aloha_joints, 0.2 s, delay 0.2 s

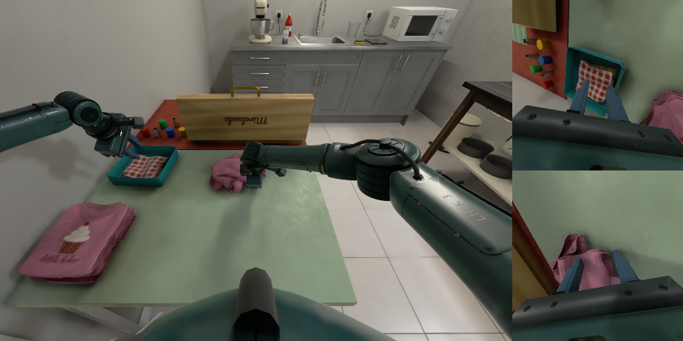R joints 79 1 -109 55 -116 55 -21, 623 5 831, 46 0 -89, -89 0 -46, 52. L joints 89 58 -96 81 80 -58 -67, 611 376 970, 47 -2 -88, -88 6 -47, 30. Torso joints 416. Base. Head 0 43. Camera 112 0 1349, 73 0 -68, 0 -100 0
[1.560, 1.008, -1.675, 1.413, 1.391, -1.007, -1.168, 0.27, 1.383, 0.014, -1.905, 0.964, -2.020, 0.963, -0.365, 0.47, 0.416, 0.000, 0.000, 0.000, -0.001, 0.752]

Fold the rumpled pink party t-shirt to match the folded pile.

[1.560, 1.008, -1.674, 1.413, 1.391, -1.006, -1.168, 0.27, 1.379, 0.009, -1.904, 0.950, -2.020, 0.959, -0.367, 0.47, 0.416, 0.000, 0.000, 0.000, -0.001, 0.752]
